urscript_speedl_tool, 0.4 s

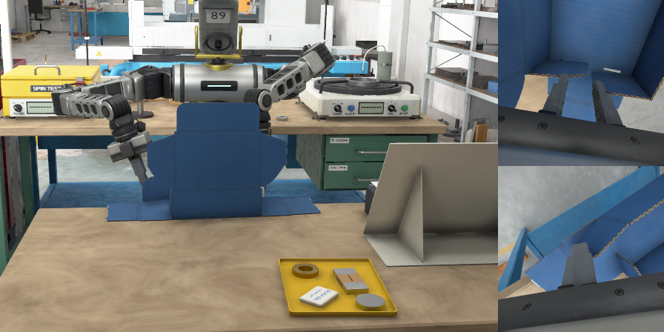R -277 519 1770, 35 94 -5, 93 -35 -9, 0. L 32 500 1735, 1 99 -12, -10 12 99, 34. Base. Camera 1433, 1 26 97, 100 -2 0

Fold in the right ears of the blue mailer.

speedl(in_tool([-0.085, 0.120, 0.041, 0.08, 0.16, 0.02]), a=5) # right
rq_move(255) # right
speedl(in_tool([0.000, 0.000, 0.000, 0.00, 0.00, 0.00]), a=5) # left
rq_move(171) # left
set_base([0.000, 0.000, 0.000])
